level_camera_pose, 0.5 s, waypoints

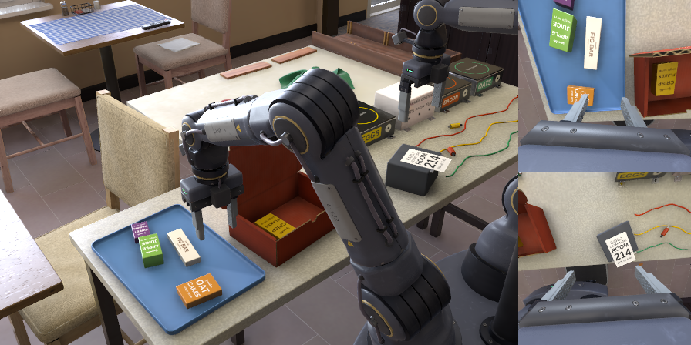R 355 542 1125, 0 100 0, 79 0 62, 110. L -106 659 851, 1 100 1, 86 -1 51, 60. Base. Camera 776, -2 53 85, 100 3 0
R589636531500600500579500562110 L474665463501600501586499551060 B500500500

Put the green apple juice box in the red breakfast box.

L435672475500600500595500531060
